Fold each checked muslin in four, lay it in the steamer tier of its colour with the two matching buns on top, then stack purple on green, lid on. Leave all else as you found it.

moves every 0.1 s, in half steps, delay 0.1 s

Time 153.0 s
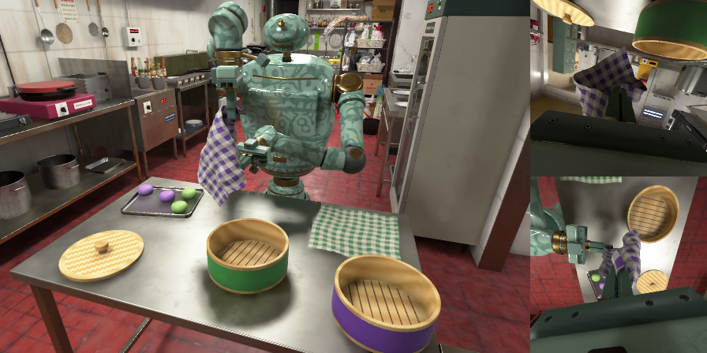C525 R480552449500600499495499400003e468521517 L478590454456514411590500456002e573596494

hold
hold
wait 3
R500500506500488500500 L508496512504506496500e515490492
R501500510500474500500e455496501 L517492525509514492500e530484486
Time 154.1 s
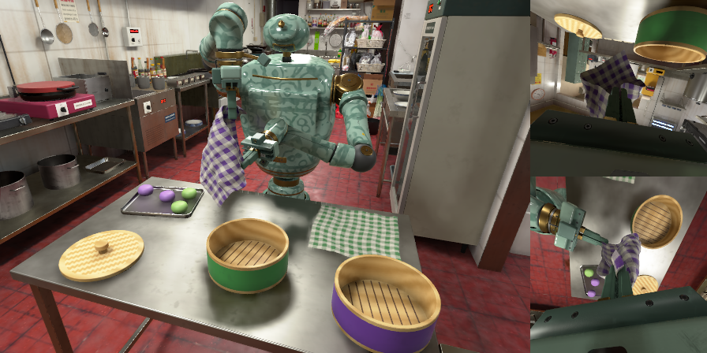C525 R479552452500600500522500402003e458520517 L484588461445527421582499443002e583592491

R499500514500462500500 L528488528516522488500
R499502514500462500500 L527488527515522487500
R501502513500462500500 L527488524512522486500e543456485
R501500513500462500500 L529488523512522486500
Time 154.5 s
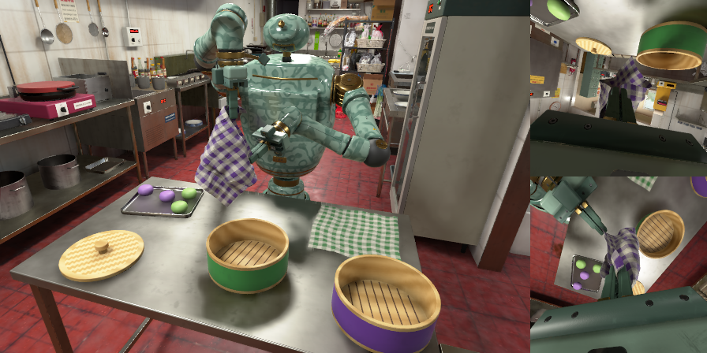C525 R479552454500600500548500412003e452521518 L490585467437541434572499430002e593584488

R501500513500464500500 L529486520513522485500
R498502513500462500500 L527484518513522485500
R498502513500462500500 L528486516513522485500
R499502514500464500500 L529486511512522486500
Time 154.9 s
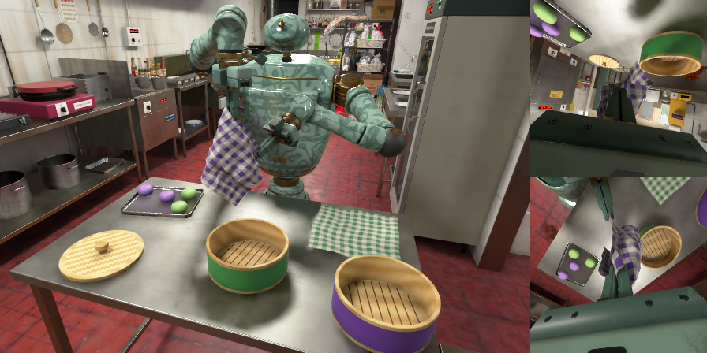C525 R479553456500600500569500427003e448522518 L495583471432552447561499421002e600577486

R501502513500464500500 L529484509511522485500
R501504513500462500500 L528482507509522483500
R498504513500462500500 L528482504508522482500
R498504513500462500500 L528482501508524482500
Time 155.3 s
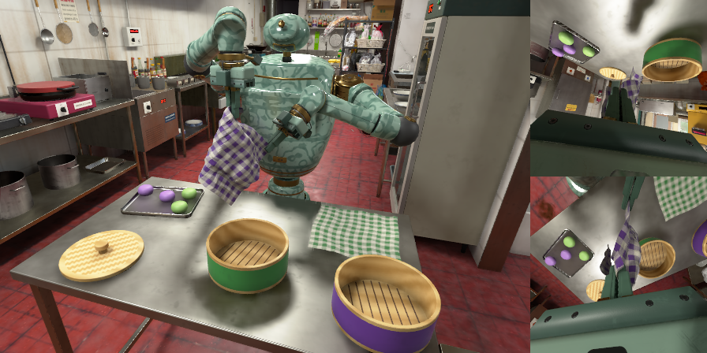C525 R479554459500600500588500453003e443525518 L502579473432565465545499411002e608565486

R501504513500464500500 L527482500509522483500
R499504511501464501500 L526480498509522483500
R499504511501464501500 L524480494505522482500
R499504511500464500500e487500504 L524480491504522480500
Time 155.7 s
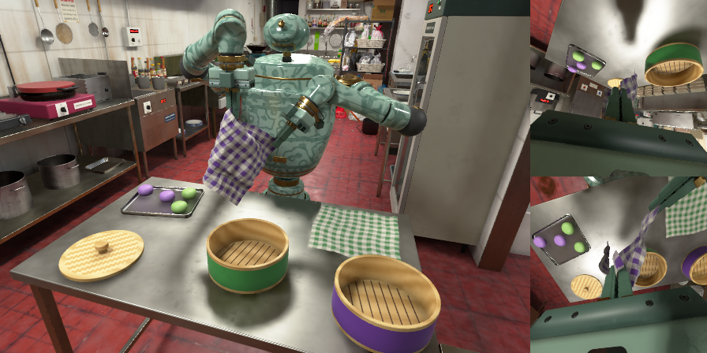C525 R479555462500600500598500479003e441527518 L508575472437575480529499404002e611558486

R498506513500462500500e483496508 L523480490504522480500
R497504511500462500500e486502505 L519480488504522480500
R497504511500462500500e489502502 L518480484502522482500
R497506508500464500500e490504501 L516480482502522482500
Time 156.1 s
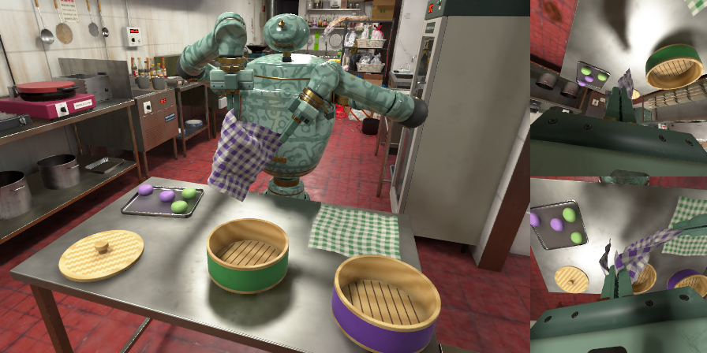C525 R479556464500600500600500508004e438527519 L512571469446584492512499401002e608551484

R495506507500464500500e488500505 L515480481502522482500
R494506505500462500500e490502504 L511478476501522480500
R494504505499462501490e493504501 L508476474498522480500
R497510506500462503500e494508500 L504480472497522481500
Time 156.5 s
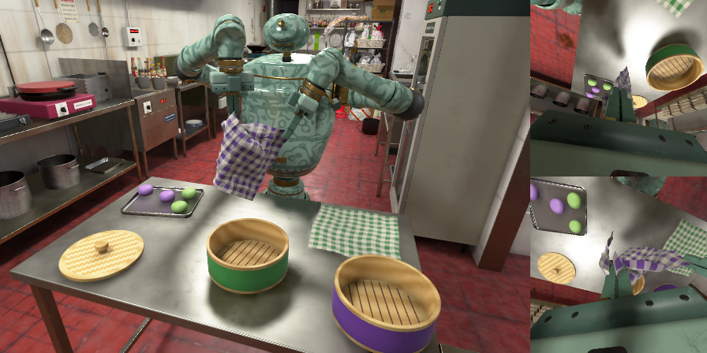C525 R478558465501600500593499536003e436528519 L515567465458591502495500400002e601545482

R496506501500464500500e493500504 L503478468497522481500
R494506503500464500500 L503476468497520481500
R493506504499466501500 L501476472495518483500
R494508503500470503500 L503484476497516484500
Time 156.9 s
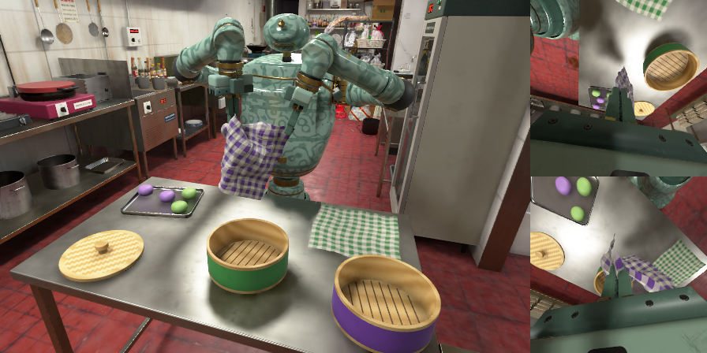C525 R478559466501600500580499560002e435530519 L515562458471595506479500402002e591537480

R497504500501482501500 L504490483496510490500
hold
R497498503 L504498499
hold
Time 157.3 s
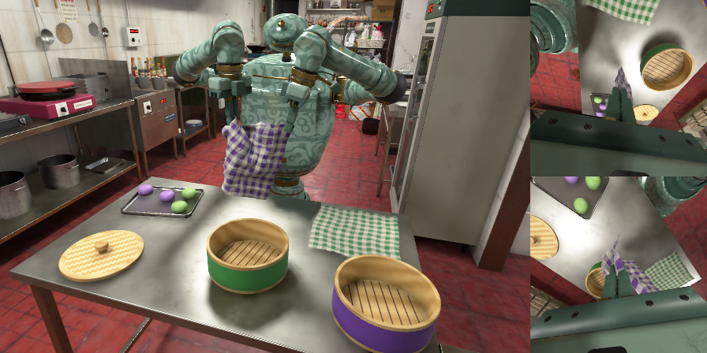C525 R478560466501600501572499569002e435531519 L515560455477597506473500404002e588535480

hold
hold
hold
hold
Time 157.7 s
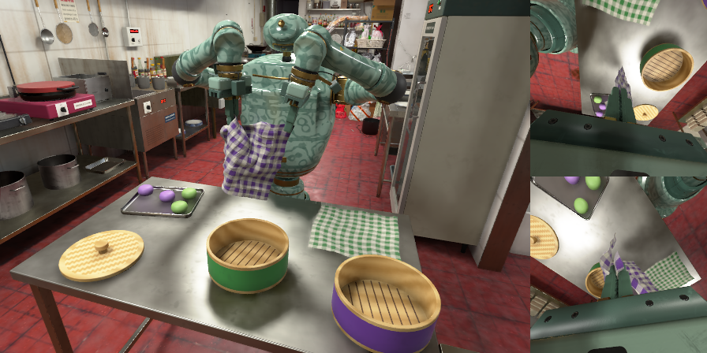C525 R478560466501600501572499569002e435531519 L515560455477597506473500404002e588535480

hold
R494514484500494503500 L499512484
R493530469499484501500 L493526469500500497500
R492546459499474501500 L489542458499500496500
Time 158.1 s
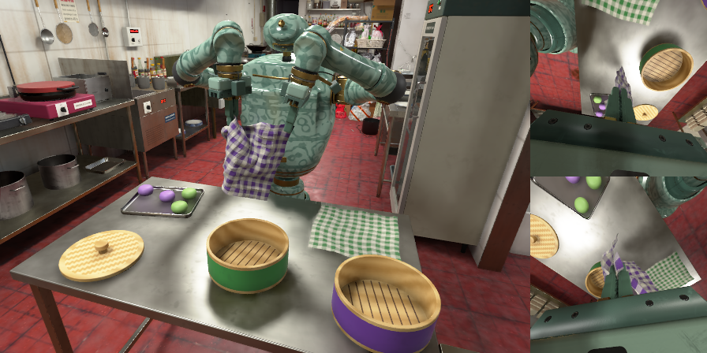C525 R478562464501600501570499572002e437534517 L515562453477597507473500404002e586536480

R491558457499470501500 L489552458496498496500
R495566477497482503500 L494560478492498497500
R501570499493494504500 L501564499487498501500
R503568516493500504500 L505564514487500504500
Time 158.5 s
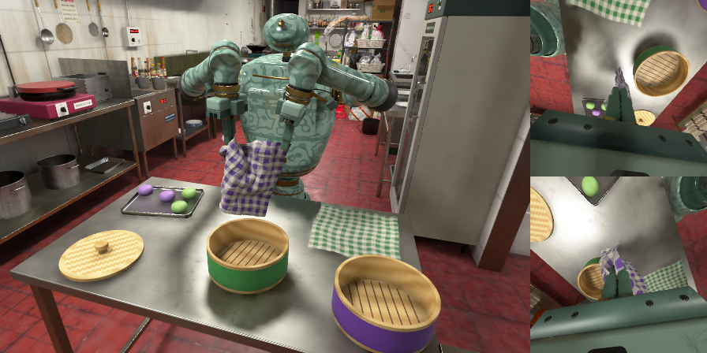C525 R477575457500600499557501582002e438546515 L513574447480598503473498404002e585544479

R506568524494500503500 L506564522488500505500
R507568529494500503500 L509566524487500504500
R508566530496502501500 L510564529487500504500
R508562536496504501500e478554514 L511562533486500505500
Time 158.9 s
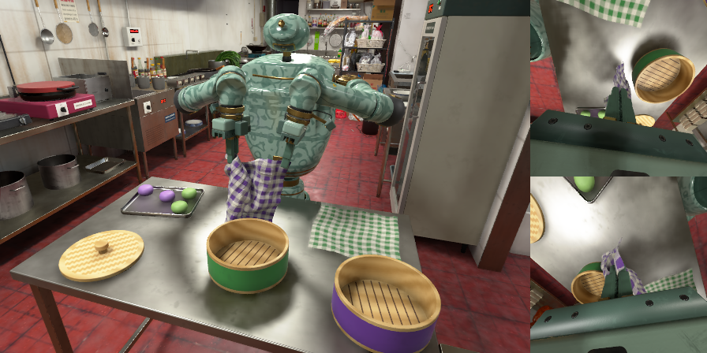C525 R478590462498600494557506582002e432557518 L514588451477597494473487405002e593555480

R509558540496506501500 L511560536484500506500
R511554542497506503500 L511556539483500505500
R512554543497506503500 L512556540483500505500
R512554543496506501500 L514556542483500505500
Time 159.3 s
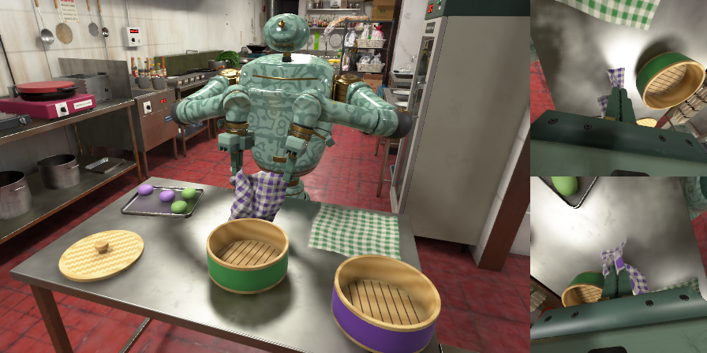C525 R480603470497600491560509579002e428567522 L516601459474595482474475407002e601565483

R511554542497506500500 L514556542484500503500
R511552544497508500500e491542519 L514556542484500503500
R511550544496508501500 L512552540484500503500
R512544543499508501500 L512546540486500505500
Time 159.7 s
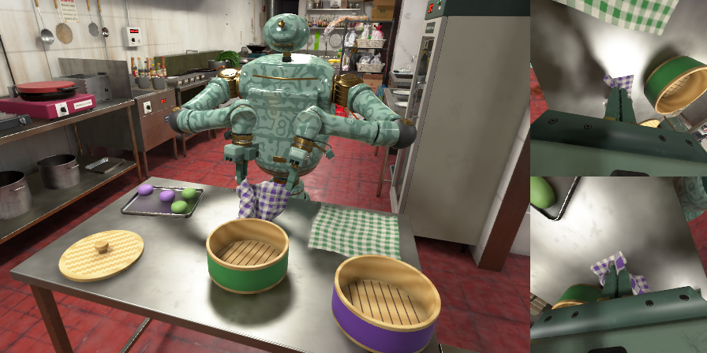C525 R483615479497599487565512576002e425576526 L519613467471591470475463411002e607574488

R511536542503510500500 L511540539488500505500
R511532542504512499500 L514536539489500502500
R511530542504512499500 L512534540489500502500
R512530543504512499500 L512534540489500502500
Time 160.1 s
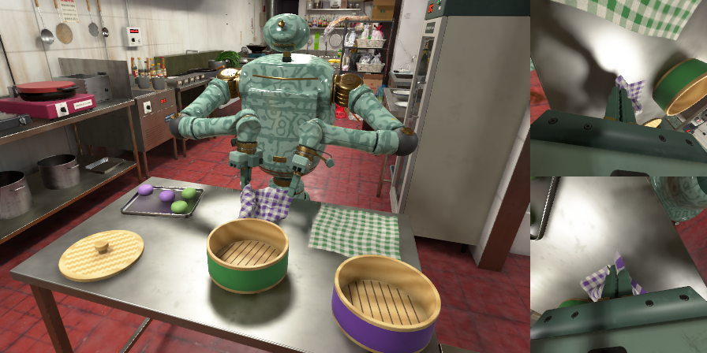C525 R485623488496599489570510570002e423580529 L521622476468587462476454415002e611581493

R512528543504512499500 L512534540490500504500
R512528543503512497500e498524513 L512534540490500504500
R511528542503512497500 L512532540489500502500
R509526537504510499500 L511528536490500501500
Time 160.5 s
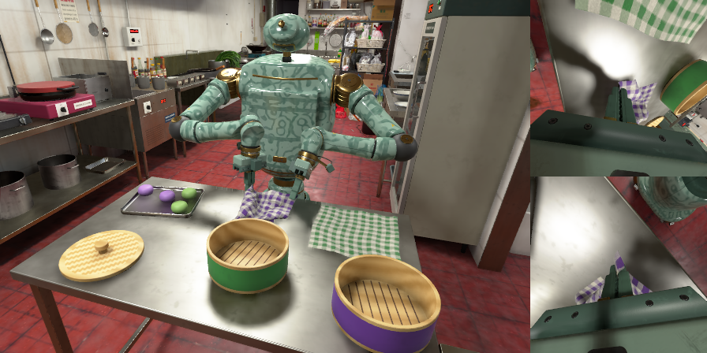C525 R488629497497600491577508564002e423584531 L524630484466583455477447419002e614588498

R510520532504508499540 L508522530493500501500
R505510517504504499540 L506512516496500501500
R501502507504502499539 L504504507
R500498503504500499500 L503502503
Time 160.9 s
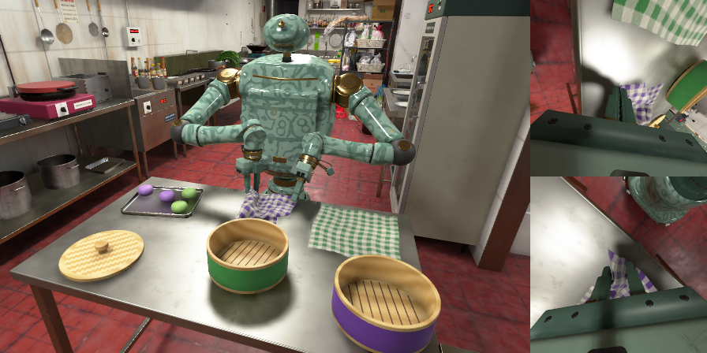C525 R489633503498600495580505560042e423586532 L525634489465580451478443421002e615591501

R501496501504500499500 L504500502500500500514
R500496500504500499500 L503498503
R500494500504500499500
R499494501504500499500 L500498503
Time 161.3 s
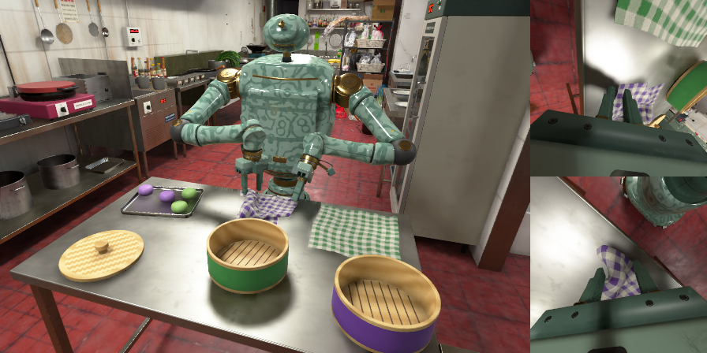C525 R489632503499600498580502560050e423585532 L526634490465580451478443421016e616591501

R500494500503500497500 L501498504
R500488500501498499500 L502498511504500499500
R500478503 L505498520509500498500
R500468503500498500500 L506498527513500496500
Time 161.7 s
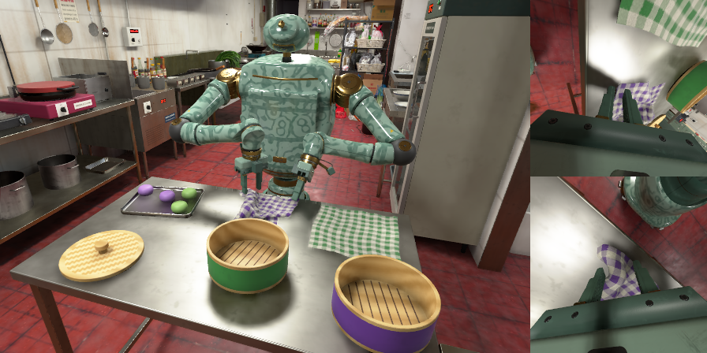C525 R489630503500600500579500561050e422583531 L526633491466581453478445420016e616591501

R499460501500496500500 L508498533514500495514
R496458498500492500500 L508492533517500495500
R493458495500488500500e495474494 L507482529522500494500
R486464491500480500500e493484498 L503464516527500491500
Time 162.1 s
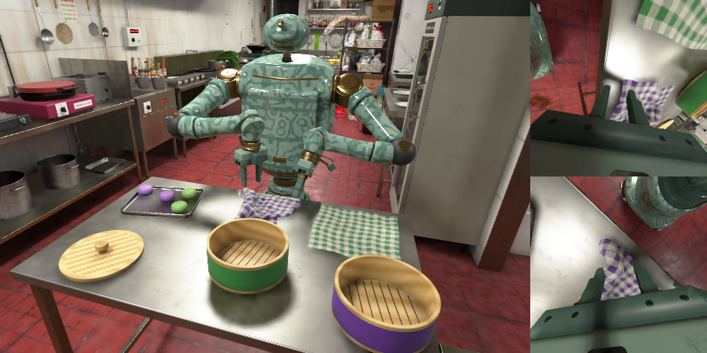C525 R489622503500600500576500565050e421576529 L528632498468588463476455414030e615590500

R481470485500472500510e490488501 L499450501532500490530
R474478475501470499500e491492502 L490448482529500487500
R470484467501470501500e493498504 L482456465525498486500
R468490462500472500500 L474466445518498484500
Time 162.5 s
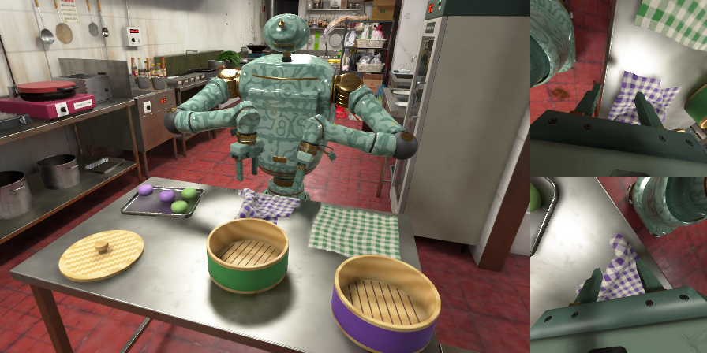C525 R484616498500600500562500579060e419575529 L527623497476595483473476407060e609579491

R468494456500474500500 L471476432512498484500
R468496453500476500500 L467482428511498485500
R468496453499476501500 L467484428511498485500
R468496456499474501500 L470482428509498483500
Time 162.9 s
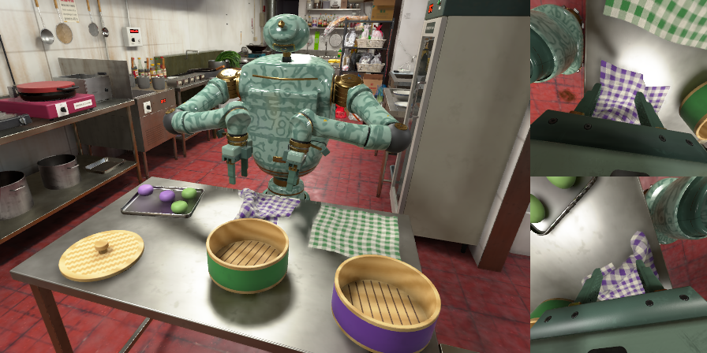C525 R477615488500600501545499589060e419576529 L520618482488599493473490404060e597572484

R468498456497476500500e510514499 L469482431508498485500e436476483
R475498463499480499500e510514499 L473486441505500487500e444484489
R480498472500484500500e509508498 L481488455505500490500
R489498485499492501500 L490494477
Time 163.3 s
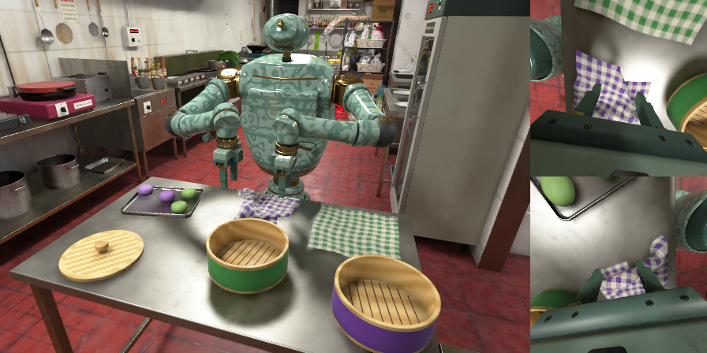C525 R471614479500600501529499596060e421578529 L514614468499600500473499404060e585567480

hold
hold
L501498501
R501500501500500500460 L503500503
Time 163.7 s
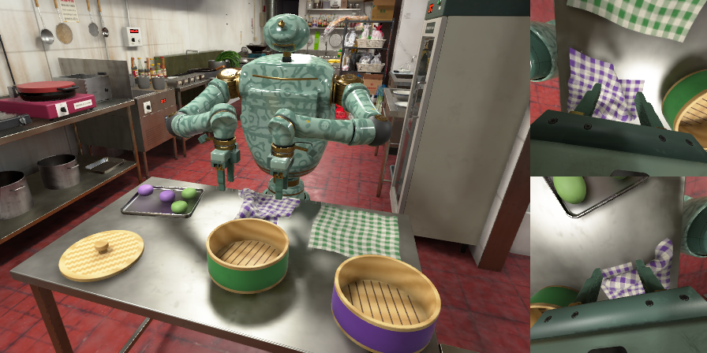C525 R470614478500600500527500596060e421578529 L513614466500600500473500404060e584567480

R511502498500498500500 L509504519
R526504493500494500500 L518510538
R542508489500492500500 L531516561
R550520487500490500500 L539524576
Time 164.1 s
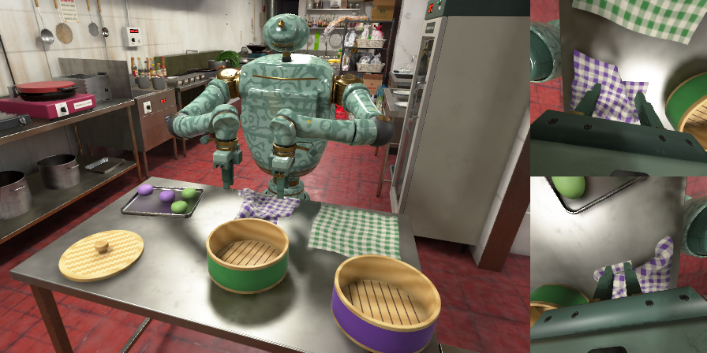C525 R474615477500600500524500597020e426579527 L516616472500600500473500404060e589568481

R544544489500492500500 L532546568
R533566492497494500500 L524564551
R516568494 L511568527
R503558497 L502556509
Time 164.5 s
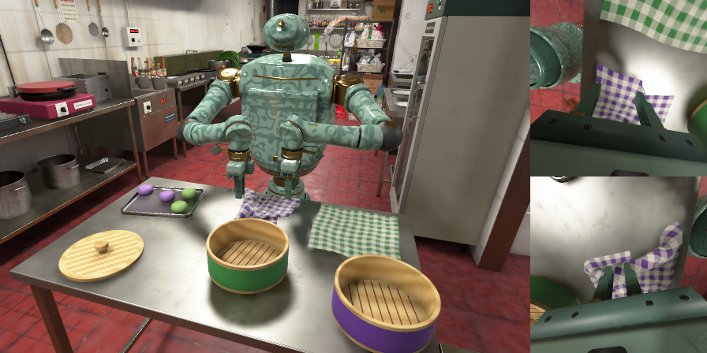C525 R482626475500600500519500598020e434587527 L522627484500600500473500404060e595575484

R499550501500500500500 L500548503
R500542503 L501540501
R500526503 L503526500
R500512500 L500512500
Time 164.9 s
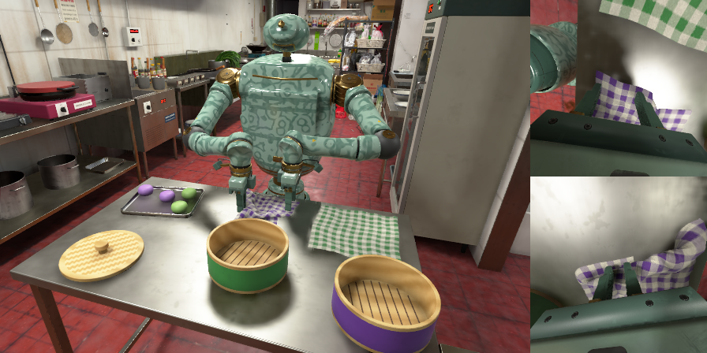C525 R482636475500600501519499598020e436592529 L522637485500600500473500404060e595581487

R500506500 L500504500
L500506500
R499504501
R497504500500498500500
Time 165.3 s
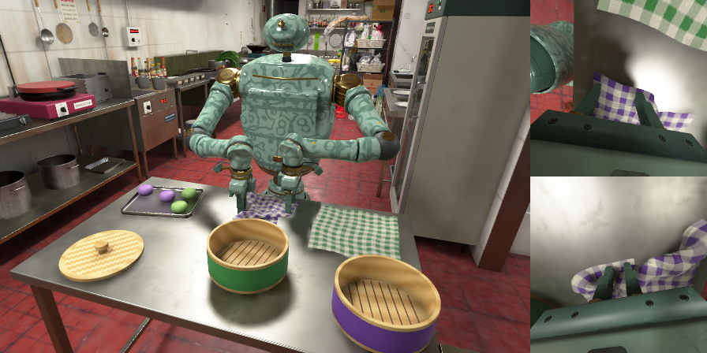C525 R483637475500600500519500598020e436593530 L522637484500600499473499404060e595581487

R490504498500486500500 L501504501
R482504495500476500500
R475504493500468500500
R472502493500464500500 L501506501
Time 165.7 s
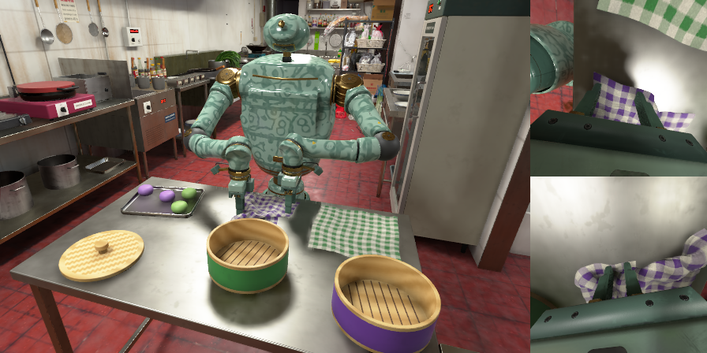C525 R480638474500600500506500600020e434593530 L522637485500600499473499404060e595581487

R474504492501462501500
R472504490500462503500 L501504501
R472504490499462501500
R474506489500462500500
